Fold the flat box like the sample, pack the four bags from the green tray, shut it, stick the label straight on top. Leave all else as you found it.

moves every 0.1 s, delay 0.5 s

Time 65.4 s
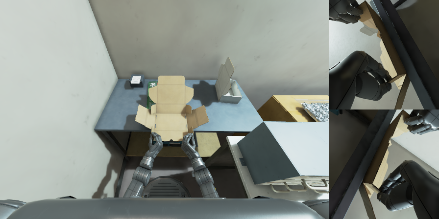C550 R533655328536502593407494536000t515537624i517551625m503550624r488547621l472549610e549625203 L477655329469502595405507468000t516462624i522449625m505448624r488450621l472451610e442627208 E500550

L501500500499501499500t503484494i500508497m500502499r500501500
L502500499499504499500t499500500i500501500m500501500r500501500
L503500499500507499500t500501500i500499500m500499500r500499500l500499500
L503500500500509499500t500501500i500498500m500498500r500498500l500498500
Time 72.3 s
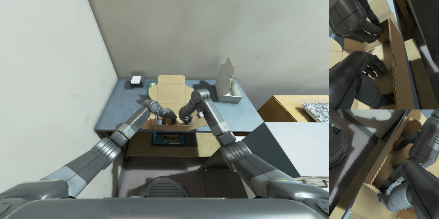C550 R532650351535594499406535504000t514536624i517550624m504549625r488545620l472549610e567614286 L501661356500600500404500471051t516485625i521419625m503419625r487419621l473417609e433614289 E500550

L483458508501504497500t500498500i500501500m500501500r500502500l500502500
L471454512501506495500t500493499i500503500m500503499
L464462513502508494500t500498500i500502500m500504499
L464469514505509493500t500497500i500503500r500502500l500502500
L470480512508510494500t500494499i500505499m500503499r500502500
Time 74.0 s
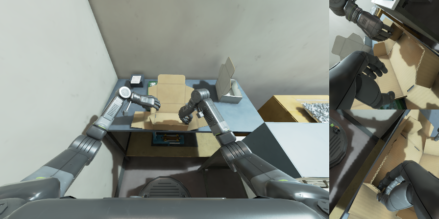C550 R532650351535594499406535505000t515536624i522550625m504549625r488546620l472549610e567614286 L473639371527590536404521519042t515481624i521425625m504424625r487424621l473422609e414608290 E500550

hold
hold
L501498498
L501498497
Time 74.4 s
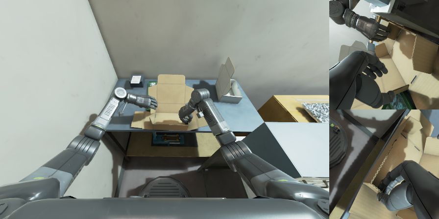C550 R532650351535594499406535505000t515537624i521551624m505550625r488546620l472549610e567614286 L471640373531586541406521526042t515482624i521425625m504425625r487424621l472422609e413608290 E500550

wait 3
L505515506504500500500t500498500i500501500r500501500l500501500
L509531512507500500500t500493499i500504499m500501500r500504500l500503500
L511534513506501500500t500500501i500501500m500500501l500503500
L509524512t500495500i500503500m500502500
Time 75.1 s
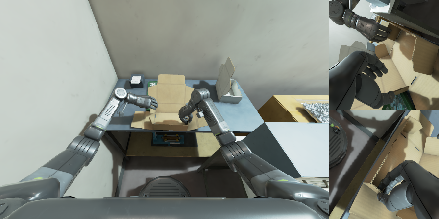C550 R532650352535594499406535505000t515537624i521551624m505550625r488546620l472549610e567614286 L471639373531586541406521526042t515482624i521425625m504425625r487424621l472422609e413608289 E500550

L505512508t500501500i500500501m500502500
Lt500496499i500502500
Lt500501500i501500500m500501500
Rt500530486i499489496r501496498 Lt500499500i500504500m500502500r500502500l500502500
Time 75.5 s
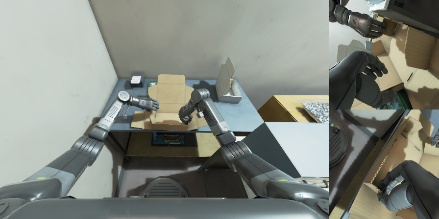C550 R532650352535594499406535505000t515537624i521551624m505550625r488546620l472549610e567614286 L474649377531583546406520528037t515478624i521428625m504425625r487427621l472424609e419609290 E500550

Lt500497500i500505500m500505500r500504500l500504500
L500499499i500505500r500504500l500504500
Lt500497500i500506500m500505500r500504500l500505500
Lt500497500i500505500m500505500r500504500l500505500
Lt500497500i500506500m500505500r500504500l500505500
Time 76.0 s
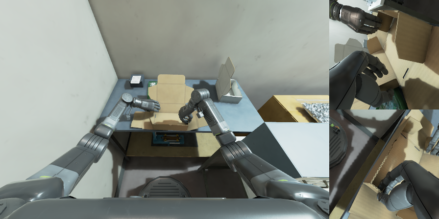C550 R532650351534594499406535505000t515537624i521551625m505550625r488546620l472549610e567614286 L475653379531582547406519529034t515477624i521429625m504427625r487428621l472425609e421608292 E500550

Lt500497500i500506500m500505500r500504500l500505500
Lt500497500i500506500m500505500r500504500l500506500
Lt500496500i500506500m500505500r500504500l500506500
Lt500496500i500506500m500505500r500504500l500506500
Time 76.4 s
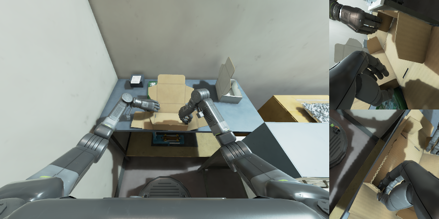C550 R532650351534594499406534505000t515537624i522551625m505550625r488546620l472549610e567614286 L475653379531582547406519529025t515474624i521435626m504433625r487433621l472430609e421608292 E500550

Lt500496500i500506500m500505500r500504500l500506500
Lt500496500m500505500r500504500l500506500
Lt500495500m500505500r500504500l500505500
Lt500495500m500505500r500504500
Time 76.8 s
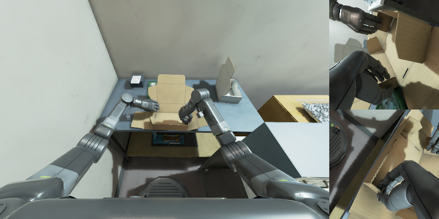C550 R532650351534594499406534505000t515537624i522551625m505550625r488546620l472549610e567614286 L475653379531582547406519529015t515471624i521443626m504440625r487438621l472437609e421608292 E500550

Lt500496498i500505498m500500499r500508500l500506500
Rt501530485m500497499 Lt501491497i499509497m500500499r500509500
Lt501485494i499511496m500501498
Lr500503500
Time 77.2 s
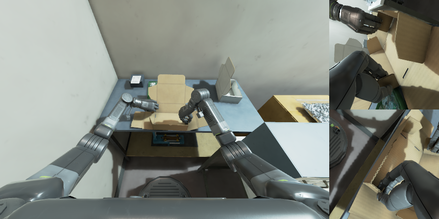C550 R532650351534594499406534505000t515537624i522551625m505550625r488546620l472549610e567614286 L475653379531582547406519529004t515466624i521449626m504446625r487443621l472445610e421608292 E500550

Lt501484495i499511496m500503499r501503499
Lr501504498
L501500497502497502500
L504501492506493506500t501483494i497510496
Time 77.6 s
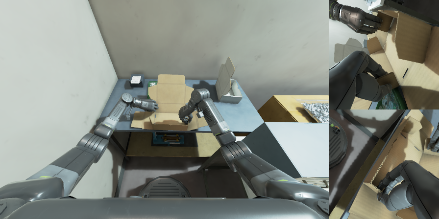C550 R532650351534594499406534505000t516537624i522551625m505550625r488546620l472549610e567614286 L475653379531582547406519529000t515464624i521450625m504448625r487451622l472451610e421608292 E500550

L506503488509489509500
L507504487511488509500
L507505487511488507500
L506506487512488505500
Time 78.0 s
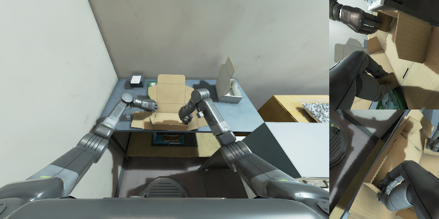C550 R532650351534594499406534505000t516537624i522551625m504550625r488546620l472549610e567614286 L475653379530582548406518527000t516464624i523451625m504450624r487452622l472451610e421609291 E500550

L505508486514491503500
L503510485516495501500
L501510488515498500500
L500509492512499499500t503483494r501502499
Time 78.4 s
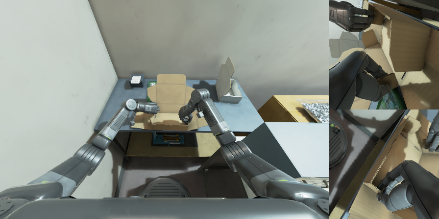C550 R532650352534594499406534505000t516537624i522551625m504550625r488546620l472549610e567614286 L477654375511576564401504513000t515464624i521451625m504450624r487452622l472451610e417617281 E500550

L500509495507500500500
hold
hold
hold
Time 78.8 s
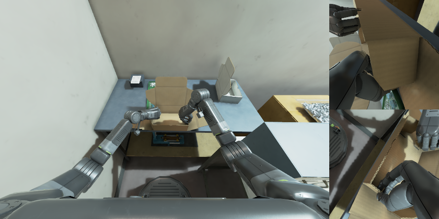C550 R532650352534594499406534505000t516537624i522551625m504550625r488546620l472549610e567614286 L478655372503561579400500504000t514464624i521451625m504450624r487452622l472451610e416623269 E500550

R498500501500499500500t500516494i498494498m500499500r501498499 L500506497497500500500
Rt499500500i500499500m500499500r500500501 L499508497494500500500
R498500500500498500500t500499500i500501500m500501500r500501500l500501500 L500508496493500500500t505484494
R499499500t500501500i501500500 L500508496493500500500
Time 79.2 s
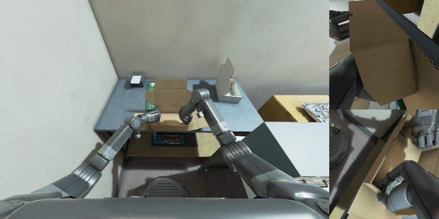C550 R532650352534594499406534505000t516537624i522551625m504550625r488546620l472549610e567614287 L478656371503556583400500504000t514464624i521451625m504450624r488452622l472451610e416624267 E500550

R499498501500498500500t499502499i500501500
R500494501t499502499i500501500m500501500r500501500l500501500 L500506498497501500500
R500481501500500501500t499496499i500508500m500508500r499507501l500505500
R502470501500503502500t499499499i500506500m500506500r500508500l499507500
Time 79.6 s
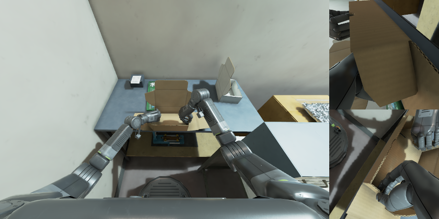C550 R532650352534594500406534503002t516534624i522551625m504550625r488546621l473549610e567614287 L478657371503560580400500504000t514464624i521451625m504450624r488452621l472451610e416624267 E500550

R506474502501508504500t499494499i500510500m500511500r500515501l499512500
R510486503502514506500t499496500i499504500m500505500r500510501l500508500
R512493504503517508500t499492500i499508500m500509500r500510501l500511500 Lt506484495m500502499r500501499
R512494504503517508500t500497501i499504500m500504500
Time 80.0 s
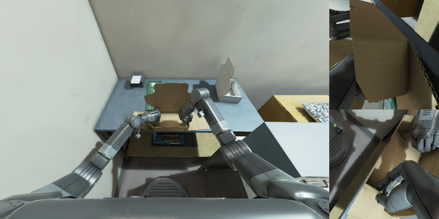C550 R532647352534594500406534501006t516532624i522554625m504553625r488549620l473552609e567613287 L478658370503562578400500504000t514464624i521451625m504450624r488453621l472451610e416623268 E500550

R512494504503517508500t500493501i500509500m500508500r500509500l501509500
R512495504503518508500t500498500i500504500m500504500r500504500l500505500
R512495505504518508500t500494500i500508500m500508500r500508500l500508500
R512495504503517507500t500499500i500502500m500502500r500502500l500503500
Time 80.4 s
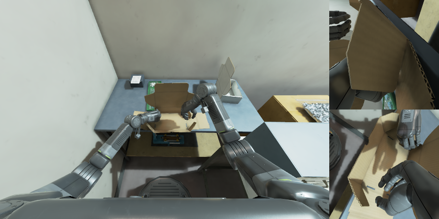C550 R535639353526597498405526518021t515527624i522563625m504563625r488563622l472564610e569613286 L478658370503562578400500504000t514464624i521451625m504451624r488452621l472451610e416623268 E500550

R512495504503517507500t500496500i500505500m500505500r500505500l500505500
R512495504503517508500t500499500 Lt507483494r500501500
R514497503503518507500t500498500i500503500r500503500l500503500e497509486
R515498502502518505500t500498500i500502500m500502500r500502500l500502500
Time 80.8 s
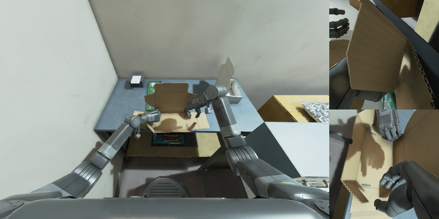C550 R539637355514599497411514543034t515521624i521571625m504571625r488571622l472573610e571616281 L478658370503562578400500504000t514464624i521451625m504451623r488452621l472451610e416623268 E500550

R516500501501519502500
R519502501501519500500r500501500
R520503501501519500500
R521504501500520500500i500501500m500501500r500501500l500501500
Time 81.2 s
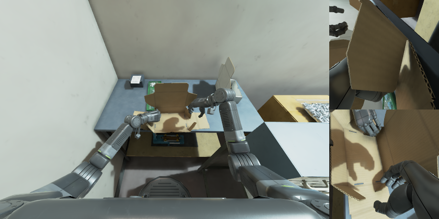C550 R544636357502600499424502564042t515519624i521575625m504575625r488576622l473578610e572620275 L478658370503562578400500504000t515464624i521451625m504451623r488452621l472451610e416623268 E500550

R520504500500520500500
R520504501500519499500t500499500r500501500
R521504501500519499500
R524504501500519500500
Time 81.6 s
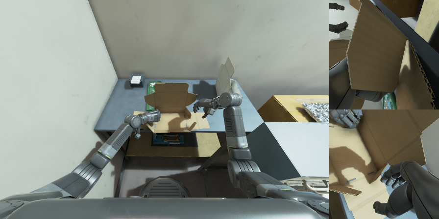C550 R552637358500600500444500583044t515517624i521576625m504577625r488577622l473579610e571622270 L478658370503562578400500504000t515464624i521451625m504451623r487452621l472451610e416623268 E500550

R533508501500519500500
R540510502500518500500e501502495
R528507501500512500500
R510502501
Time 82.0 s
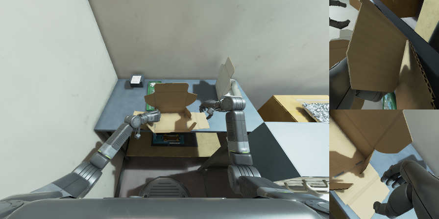C550 R560639358500600500470500595046t515516624i521577625m504577625r487578622l473580610e570624267 L478658370503562578400500504000t515464624i521451625m504451623r487452621l472451610e416623268 E500550

R500500500
R499499500
hold
hold
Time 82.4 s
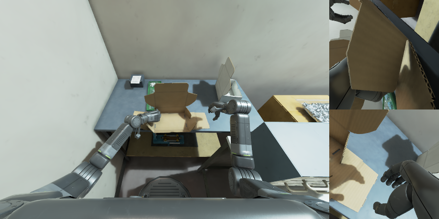C550 R574642359500600500493500600046t515516624i521577625m504578625r487578622l473580610e570625264 L478658370503562578400500504000t515464624i521451625m504451623r487452621l472451610e416623268 E500550

hold
R499498499
hold
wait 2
R493494492502493496500t500501500i500499500m500499500r500499500l500499499 L500502500492500500500t504492497i499505498m500501499
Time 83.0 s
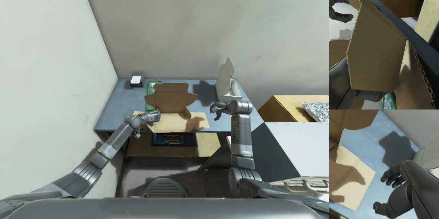C550 R574642359500600500494500600046t515516624i521577625m504578625r487578622l473580610e570625264 L478658370503562578400500504000t515464624i521451625m504451623r487452621l472451610e416623268 E500550

R487488484504487493500m500498500r500498500 L500499503487500500500t500499500i500499500m500501500r500501500
R484485479506484492500t501505500i499498500m500499500l500499500 L499496505484500500500t500501500m500499500r500499500l500499500
R483485479506484492500t500502500m500498500r500498500l500499500 L499494506484501499500
R480489481505484492500t500504500i500498500m500499500 L499493507484501499500t500500499i500497501m500498500r500498500l500498500
R475493482505484492500t500501500m500498500r500498500l500498500 L500493507485500499500t500498499i500498501m500499500r500499500l500499500
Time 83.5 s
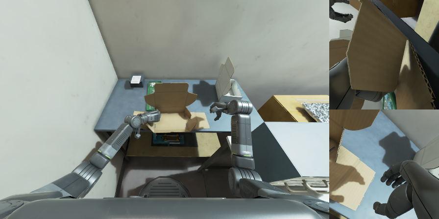C550 R574642358500600500493500600046t515516624i521577625m504578625r487578622l473580610e571625263 L478658370503563578400500504000t515464624i521451625m504451623r487452621l472451610e416623269 E500550

R468498483506484492500t500503500i500498500m499500500 L500494506486500499500t500503499i500491501m500493500r500493500l500493500
R462502483506484492500t501507499i500496500m500498500r500498500l500498500 L499494505487501499500t501502500i500488501m500494501r500493500
R458504484505485492500t500501500i500499500m500499500 L496494502492503498500t501508500i500485500m500489501r500488500l500487500
R457506484505485492500t500504500i500497500m500498500r500498500l500498500 L494495499497505496500t500503501i500493500m500494502l500492500
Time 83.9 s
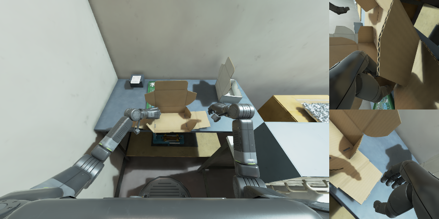C550 R567636350511599510470494595041t515519624i521575625m504575625r488576622l473578609e574627255 L478657372504578562400502505002t515468624i521452625m504450623r487451621l472451610e418619278 E500550

R457506484506484493500t500498500i500499500m500501500r500499500e491504486 L493498496501506496500t500507500i500492499m500491501r500491500l500489500
R459506485506485493500t500498500i500499500m500499500 L492497496503506495500t500503501i500497500m500495501
R473504490503490495500i500501500 L492498496503506495500t500507500i500492500m500491500r500491500l500492500
L492497496502506495500t500502500i500497500m500497500r500496500l500496500
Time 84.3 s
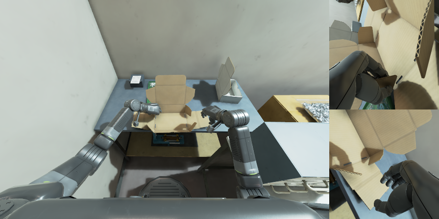C550 R554636344520596521448492585034t515524624i521572625m504574625r488574622l473576609e573628248 L478655373506589546400504505012t515470624i521443626m504444624r487445621l473444610e420614286 E500550

L494497497502507495500t500505500i500494500m500494500r500493500l500493500
L494498497503506496500t500502500m500496500
L496498498502504497500t500501500
Lt500499500
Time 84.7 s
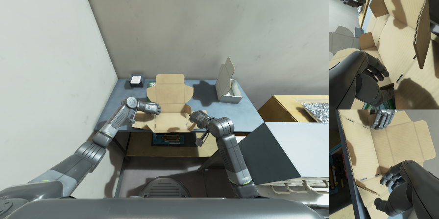C550 R537638338524591533431492572034t515523624i521571625m504573625r488573622l473575609e571630243 L475654372515587546401510514027t515476624i521434625m504434625r487434621l472432610e417614285 E500550

hold
hold
R516500506498506504500t500498500i500501500m500501500r500501500l500501500 L501498497499493501500
R533501514496512507500t500497500i500503500m500502500r500502500l500502500 L502497493498485501500m500499500
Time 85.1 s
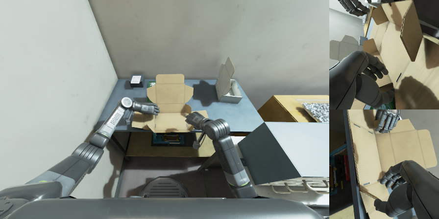C550 R536639338524591533430493571035t515522624i521572625m504572625r488573622l473575609e571630243 L473653371525584548404516522038t515481624i521427626m504428625r487427621l472425610e416614284 E500550

R542502518495516508500 L502496491497482501500
R541502517495516508500t500497500i500503500m500503500r500503500l499503500 L502495491498482501500i500499500r500499500
R540503517494516508500m500502500 L502496492498482501500
R538504516494515508500t500498500i500502500m500502500r500502500l500502500 L502497492497482500500t500501500l500499500
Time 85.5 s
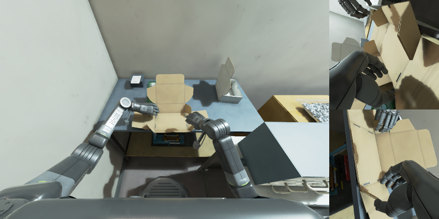C550 R537639338524591533430493571035t515522624i521572625m504572625r488573622l473575609e571630244 L473653371526584547404517522038t515480624i521427626m504427625r487426621l472424610e416614283 E500550

R536507516495515508500i500501500l500501500 L504496492497483500500
R534510515495515508500t500498500i500501500m500501500r500501500l500501500e497498513 L507496491495484501500t500502500i500499500m500499500r500499500l500498500
R530514514495515508500r500501500 L518497490491489501500
R527516514495515507500i500501500m500501500r500501500l500501500 L528499489487495500500t500502500i500498500m500498500r500498500l500498500
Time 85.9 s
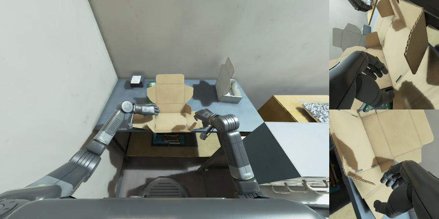C550 R553640345519596521448491585041t515519624i521575625m504575625r488575622l473578609e573628249 L473652368512586549401515497039t515480624i521426626m504426625r487426621l472424610e414619275 E500550

R525518513495515507500r500501500l500501500 L535504492484498500500m500498500e521493522
R522518512495513507500 L535510496482500500500t500502500i500498500m500498500r500498500l500498500e515486530
R514518507497509504500 L530514500484500499500e510483531
R505518504499505501500 L523517500487500499500e511486523
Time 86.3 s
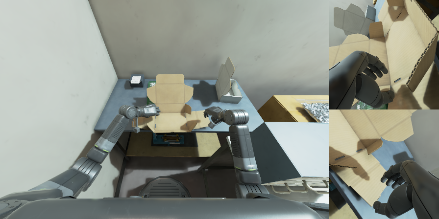C550 R568644352510599510469494595045t515517624i521577625m504577625r487577622l472579609e573627254 L475651365500589545405513473040t515481624i521426626m504426625r487425621l472423610e418622272 E500550

R499518501500502500500 L513518499
R495515499 L505518498498500500500
R489498498 L499512499
R484479499
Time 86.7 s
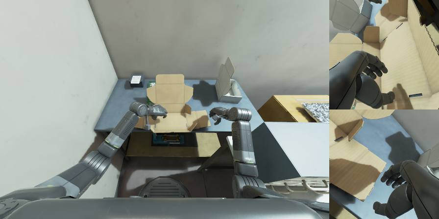C550 R577652357500600501489499599046t515516624i521577625m504578625r487578622l473580609e572626259 L489654361499597523405506468044t515483624i521424626m504423625r487423621l472421610e425618282 E500550

R482469501500499500500
R481468501500498500500 Lt502499500
R478469501500496500500
R475471500499494500500
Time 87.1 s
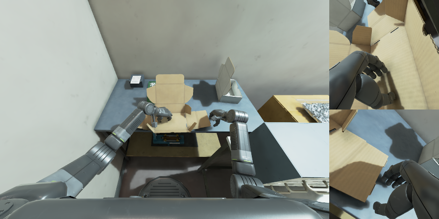C550 R577659357500600500492500600046t515516624i521577625m504578625r487578622l473580609e570627258 L494661361499599514406504467047t514485624i521423626m504423625r487423621l472420610e428616286 E500550

R472474500499490500500i502502500 Lt502498501
R472478501499487500500 Lt502497501
R475484501499484500500
R478490501499482500500
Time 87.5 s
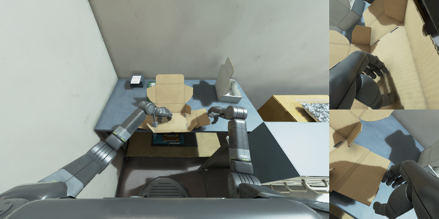C550 R570647357500600501490499600046t515516624i520577625m504578625r487578622l473580609e568627262 L494661362498599514406503467047t514485624i521423626m504423625r487423621l472420610e428616286 E500550

R482496501499480500500 Lt503498500
R484499502499480500500e503495511
R482500501498480500500i502501501
R480497501499480500500
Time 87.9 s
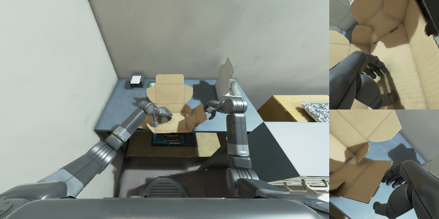C550 R561636358500600502477498597046t515516624i520577625m504578625r487578622l473580609e569625267 L494661362498599514406503467046t514484624i521423626m504423625r487423621l472420610e428616286 E500550

R480495501500480500500
R481495501500482500500i500499500
R487497501500489500500 Lt502497501
R495495499t500502500i499497499m500498500r500498500l500498500
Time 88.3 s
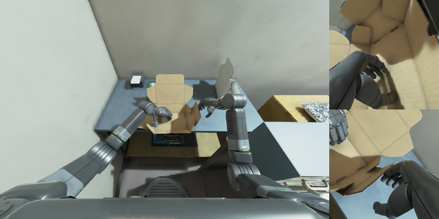C550 R554634358500600501452499588047t515516624i521578625m504578625r487578622l473580609e570622271 L494660362498599514406503467046t515484624i521423626m504423625r487423621l472420610e428616286 E500550

R500479495500497500500t500504500i499497499m500499500
R502463490502497499500t501510499i499495499m500498500r500497500l500497500 L497505498l500501500
R496471483506497496500t501517497i499491499m500496499 L492493498503500499500
R488492476511498493500t501516497i500491499m500495499r500497500l500497500 L485479498507500498500t501497500i500501500r500502500
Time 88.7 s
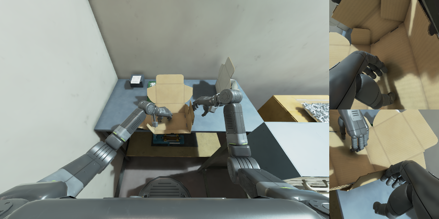C550 R546632358500600500431499572047t515516624i522578626m504578625r487578622l473580609e571620276 L494660362498599514406503467046t515484624i521423626m504423625r487423621l472420610e428616286 E500550

R484507471514498491500t501512497i500492499m500494499e497519462 L475473498513500498500t499499499i500502500m500502500l500501500
R485512470516499490500t499490503i500504501m500499501r500498500l500498500 L467478497517501500500i500503500m500503500r500502500
R485519471517499490500 L462488502518501500500i500502500l500502500
R486525474517498490500i500506501 L463494508517502500500r500501500l500501500
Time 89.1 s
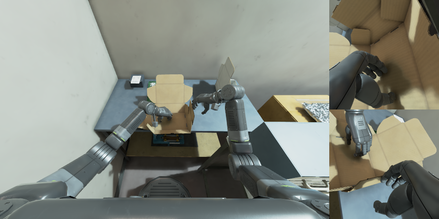C550 R546623356501600503427498569037t515523624i521573625m504576625r487575622l473578609e573618276 L493660361498599514406502467044t515482625i521423626m504423625r487423621l472421610e427616285 E500550

R486532477516498490500 L473499512513507499500l500502500
R487533480515499490500 L486501512508512499500i500501500r500501500l500501500
R492522487510499494500 L494502513504516499500
R497508495 L497502512502518498500r500501500
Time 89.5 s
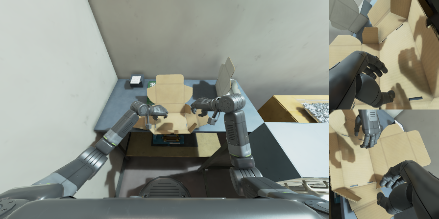C550 R541626345513596523426494567025t516530623i521568625m504571625r488573622l473575609e572627258 L483652362499594533405509469040t516480624i521425626m504425625r487424621l473422610e414618277 E500550

L498502513502518498500t500499500m500501500
L500503512502518499500t499500500m501500500l500501500
L500502512502519499500t500496500i500503500m500501500
L500501511501518498500t500499500i500501500
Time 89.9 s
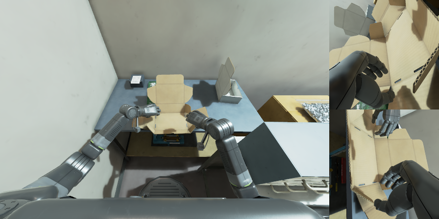C550 R536637338525587542423491564035t515522625i521572625m504572625r488573622l473575609e572630240 L474651367504588547403515480040t515480624i521426626m504426625r487425621l473423610e408616276 E500550

L500500506501511499500i500499500
hold
L500499499500501500500i500499500
hold
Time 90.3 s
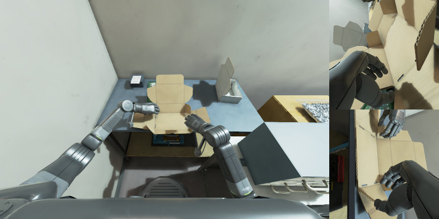C550 R535639337526585546423490563035t515522625i521572625m504572625r488573622l473575609e571630236 L474653372519586547402517509039t515480624i521427626m504426625r487426621l473424610e410610286 E500550

hold
hold
R503508500503504502500 L499499501499501498500t500499500i500501500r500502500l500502500
R507515501506507505500t500501500i500498500m500499500r500498500l500498500 L498499502498502497500t500494499i500504499m500502499r500505500l500505500
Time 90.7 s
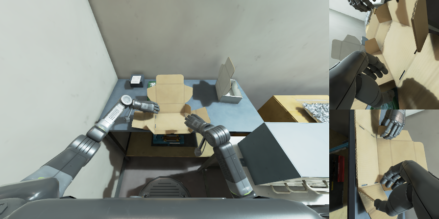C550 R536639337526585546423490563035t515522625i521572625m504572625r488573622l473575609e571630236 L474653374527586544404518522037t515479624i521427626m504427625r487426621l473424610e413608290 E500550

R508518501507507505500 L498498502497502497500t500496500i500505500m500505500r500504500l500503500
R507515502505505504500t500505500m500497500r500497500l500498500 L498498501498502498500i500502500m500501500r500505500l500505500
R505514504t500503499i501500500m500499500r500496500l500496500 L499499500499501498500t501491498i500505499m500502500r500504500l500504500
R504511506t501509498i500497499m500498499 Lt500498500i500504500m500503500r500504500l500504500
